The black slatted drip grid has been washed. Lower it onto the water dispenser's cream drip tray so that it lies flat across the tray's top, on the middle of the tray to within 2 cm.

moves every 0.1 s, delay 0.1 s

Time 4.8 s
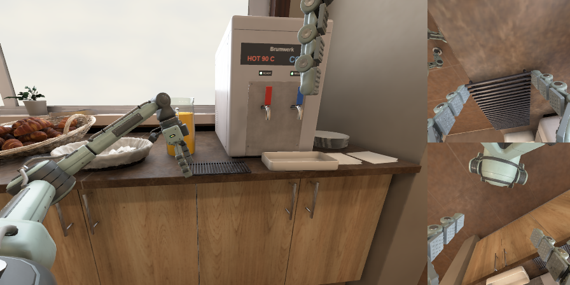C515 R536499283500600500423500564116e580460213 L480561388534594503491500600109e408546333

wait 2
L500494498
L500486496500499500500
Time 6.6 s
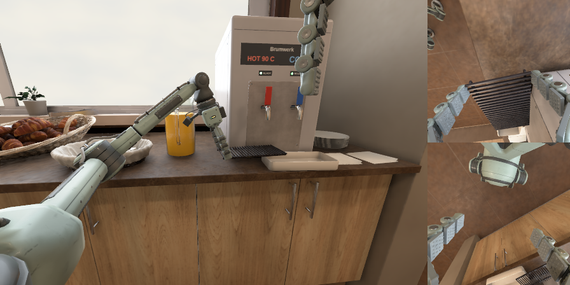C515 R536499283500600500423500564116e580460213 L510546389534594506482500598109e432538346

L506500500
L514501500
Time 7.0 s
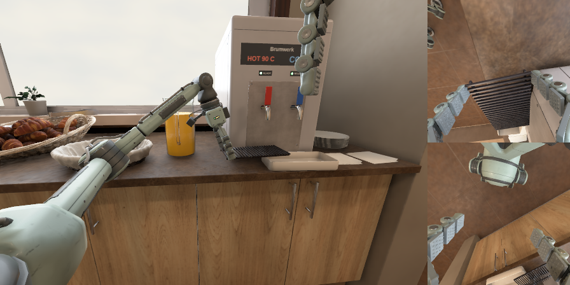C515 R536499283500600500423500564116e580460213 L516547389534594506482500598109e437538348

L538501500501499500500
L541501500
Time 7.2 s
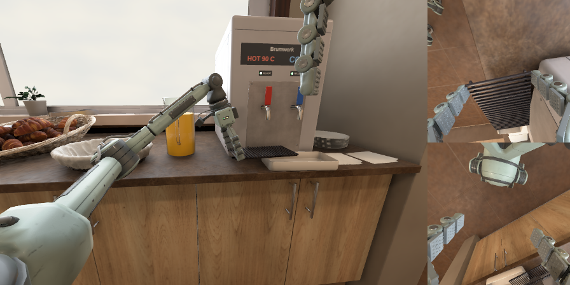C515 R536499283500600500423500564116e580460213 L524547389533594506482500598109e444537349

L540501500
L538502500
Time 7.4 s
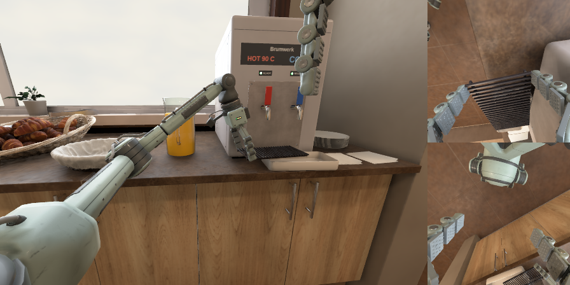C515 R536499283500600500423500564116e580460213 L531547389533594506482500598109e448537350

L531503501
L523503501501501499500
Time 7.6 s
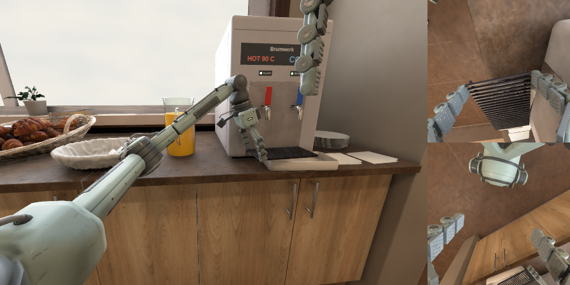C515 R536499283500600500423500564116e580460213 L541548389533594506481500598109e458536351

L515505502
L510507502
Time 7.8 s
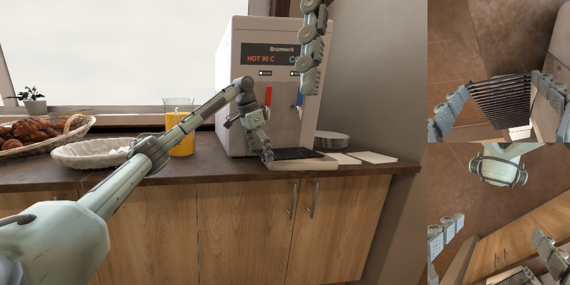C515 R536499283500600500423500564116e580460213 L545549390533594507482499598109e461536351

L505508501
L502506500
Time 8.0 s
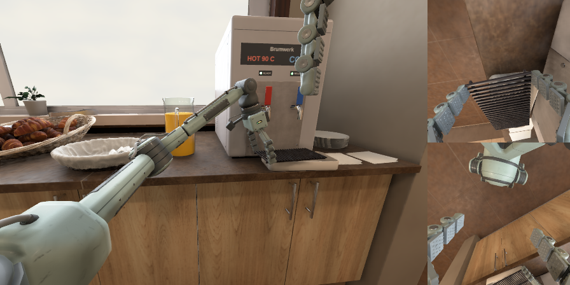C515 R536499283500600500423500564116e580460213 L546551390533594507482499598109e461537351

L500503500
L500501500500500500510
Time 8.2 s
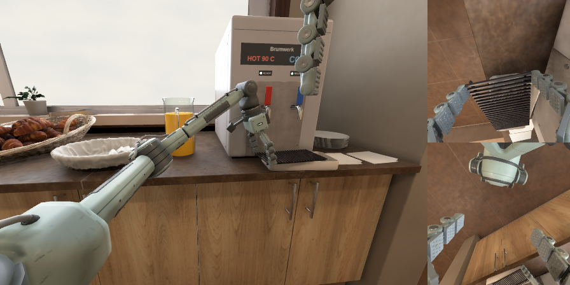C515 R536499283500600500423500564116e580460213 L546552390533594507482499598109e461537351

hold
hold
hold
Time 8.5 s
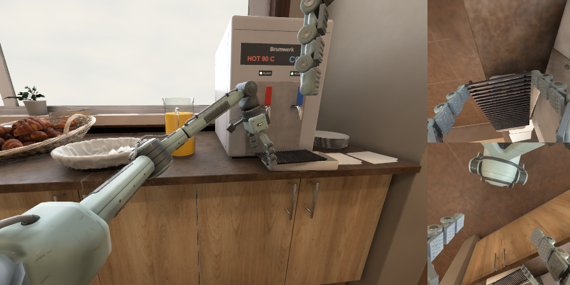C515 R536499283500600500423500564116e580460213 L546552390533594507482499598109e461537351

hold
hold
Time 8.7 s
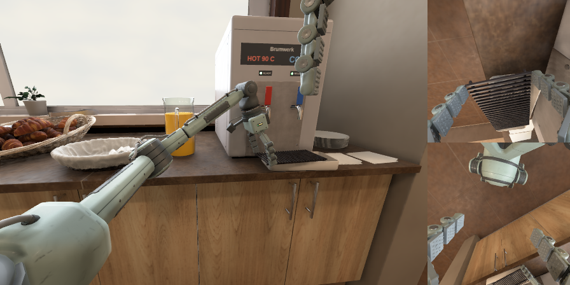C515 R536499283500600500423500564116e580460213 L546552390533594507482499598116e461537351

hold
hold
L498492500
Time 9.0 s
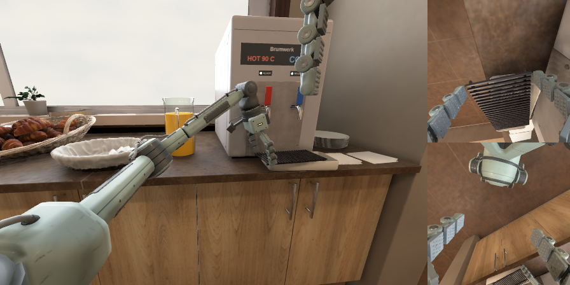C515 R536499283500600500423500564116e580460213 L546552390533594507482499598116e461537351

L497486498499497501500e501488500
L501489494498489501500
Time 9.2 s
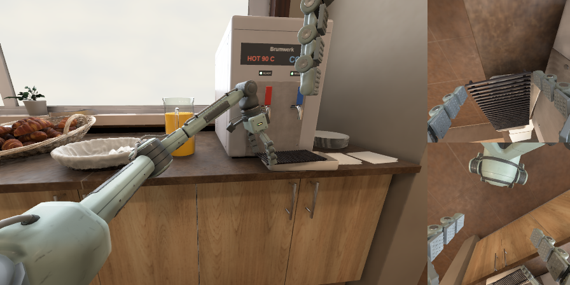C515 R536499283500600500423500564116e580459213 L545550390533594507482500598116e461535351

L506495491497480502500
L509499487496472503500
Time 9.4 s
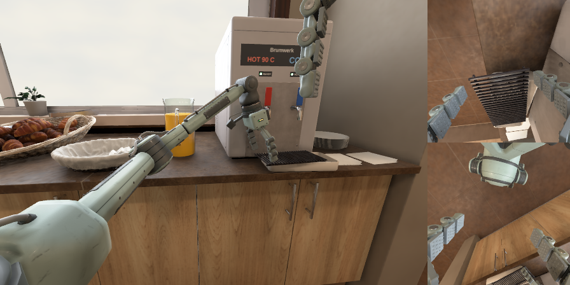C515 R536500283500600500423500564116e581460213 L546548388531595509471501596116e462535351

L511498484495467503500e512491499
L512499484494465504500e514483498
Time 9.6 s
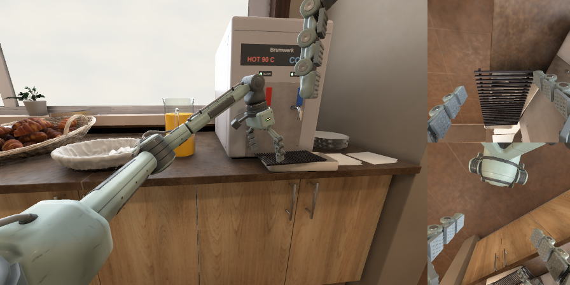C515 R536500283500600500423500564116e580460213 L548548385527596512449503586116e465533351

L513500485494464504500e516477497
L516502486494463504500e518475495
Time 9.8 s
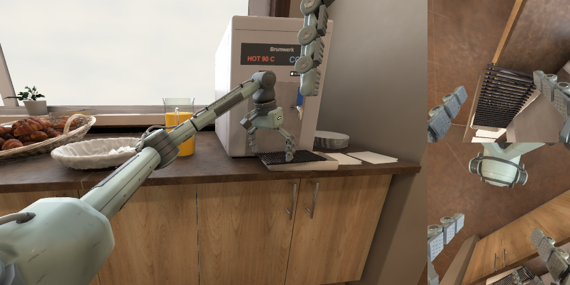C515 R536499283500600500423500564116e580460213 L551547382520597514427505569116e469527350

L519505488494463503500e524481494
L520506489495464503500e528483493
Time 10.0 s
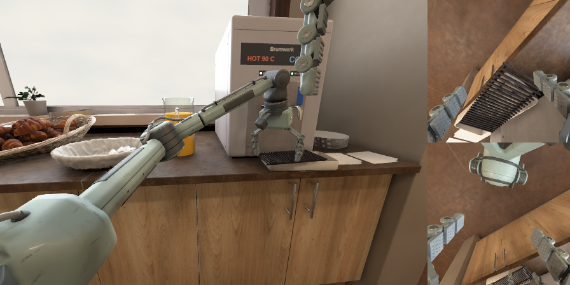C515 R536499283500600500423500564116e580460213 L555548379512598515411505545116e474523349

L519507489495465504500e529484491
L516507492495470503500e525487491
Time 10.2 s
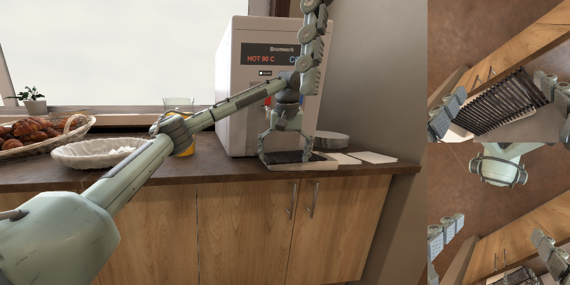C515 R536499283500600500423500564116e580460213 L559550376506599513402503518116e481519347

L512509495496476502500e519494493
L506510498498483501500
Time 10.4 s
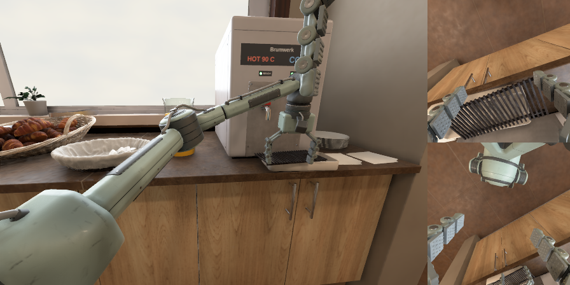C515 R536499283500600500423500564116e580460213 L562551375501599511400501501116e484518346

L502510501499490500500
L500507502499496500500
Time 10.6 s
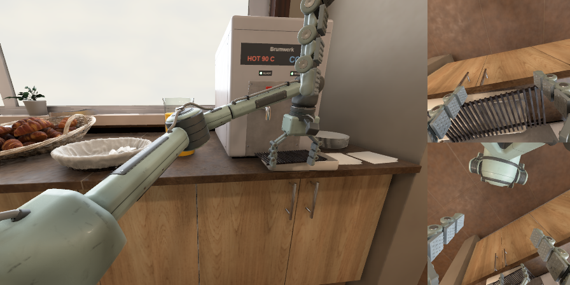C515 R536499283500600500423500564116e580460213 L564553374498600509401500484116e487518345

L500503501500499500500
hold
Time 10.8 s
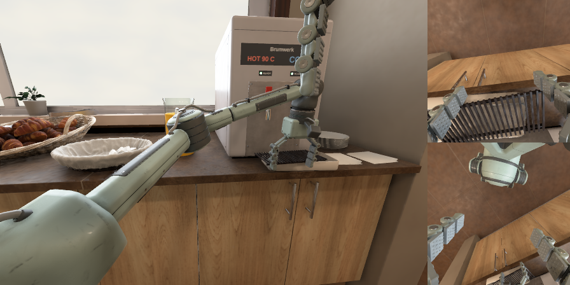C515 R536499283500600500423500564116e580460213 L564555375498600508402500482116e487519345

hold
L499500503500502500500
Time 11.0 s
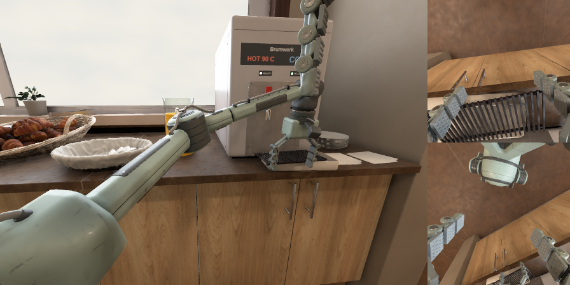C515 R536499283500600500423500564116e580460213 L564555375498600509402500482116e487519345

L498500506500503500500
L496500510500505500500
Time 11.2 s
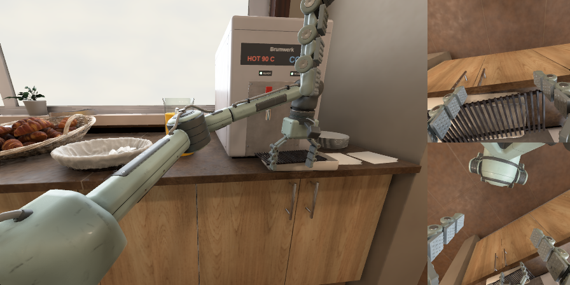C515 R536499283500600500423500564116e580460213 L563555375498600509401500484116e487519345

L495500512500507500500
L495500512500506500500
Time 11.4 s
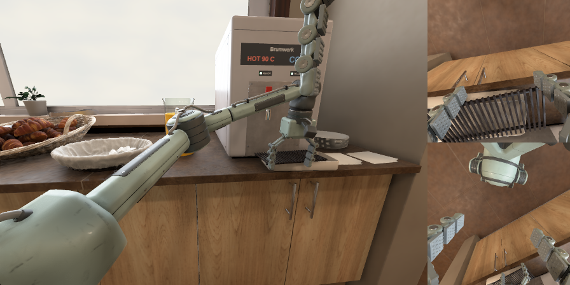C515 R536499283500600500423500564116e580460213 L563555377499600509401500487116e487519345

L496500511500505500500
L497500508500505500500
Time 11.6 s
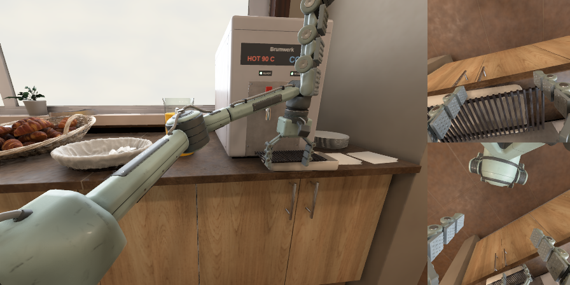C515 R536499283500600500423500564116e580460213 L561555381499600509400500493116e486519345

L498500505500504500500
L499500503
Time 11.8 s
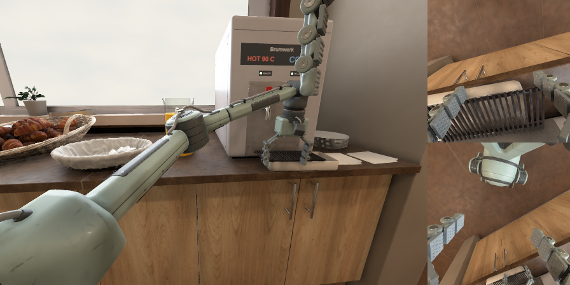C515 R536499283500600500423500564116e580460213 L561555382499600509400500496116e486519345

hold
L499498498502500499500
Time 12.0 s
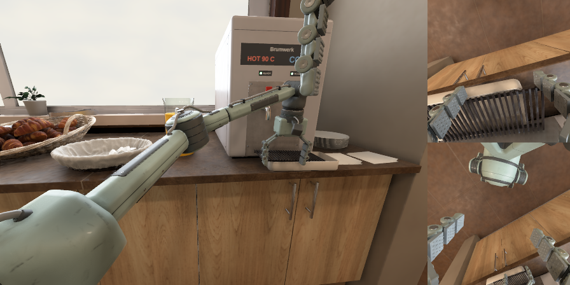C515 R536499283500600500423500564116e580460213 L561555383500600508400500497116e486519345

L497495496504500499500
L493493498508499498500
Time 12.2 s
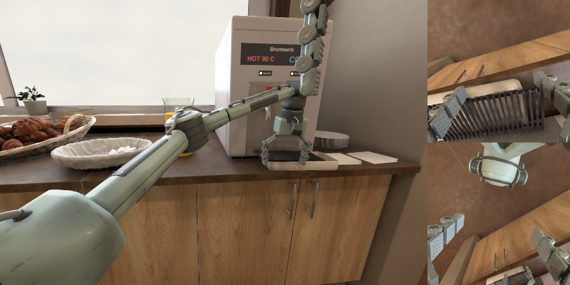C515 R536499283500600500423500564116e580460213 L560554382500599511400501498116e484519346

L489494501512499497500
L487494503514499497500
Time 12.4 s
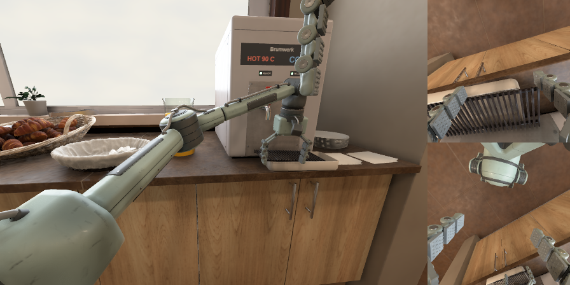C515 R536499283500600500423500564116e580460213 L558553382502598518400503497116e478519347

L488494507515499497500e473495503
L493495519515499497500e482498502
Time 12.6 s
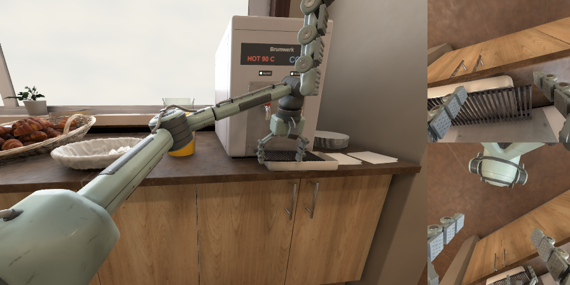C515 R536499283500600500423500564116e580460213 L556551383504595530400506497116e472518348

L497497531514499497500e489500501
L499501532511500498500
